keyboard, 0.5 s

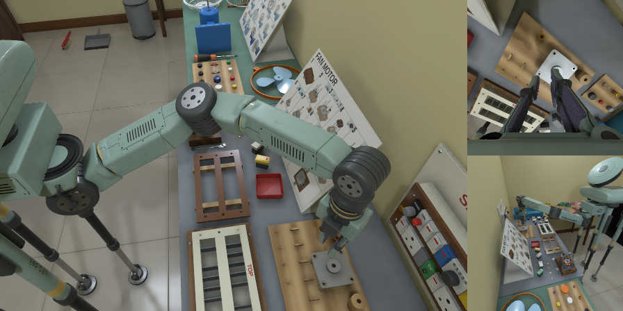R 192 639 301, 0 100 0, 69 0 -72, 21. Base. Camera 770, -3 75 66, 100 4 0

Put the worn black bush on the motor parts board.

> a73 r55 w113
